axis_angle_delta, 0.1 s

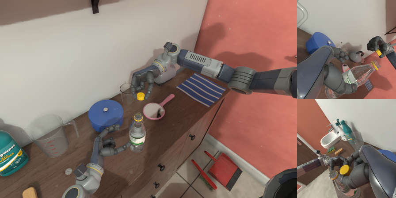R 529 7 239, -61 67 -42, 74 67 0, 14, tips 16 25 124, 15 64 126, 7 45 62, -10 43 56, -22 41 51. L 493 126 134, -17 -99 0, -99 17 0, 68, tips 15 -5 124, 24 -88 126, 6 -88 125, -10 -40 66, -21 -40 59. Camera 192 341 696, 47 -53 -70, -70 -71 7

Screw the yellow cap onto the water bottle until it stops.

right position: 0.0 0.0 0.0; gripper: 0.1; thumb: 0.2 1.8 -0.5; index: 0.3 -1.8 -0.6; middle: 0.0 0.0 0.0; ring: 0.0 0.0 0.0; little: 0.1 0.0 0.0
left gripper: 7.0; thumb: 0.0 0.1 0.0; index: 0.0 -0.2 0.0; middle: 0.0 -0.1 0.0; ring: 0.0 0.0 0.1; little: 0.0 0.0 0.0
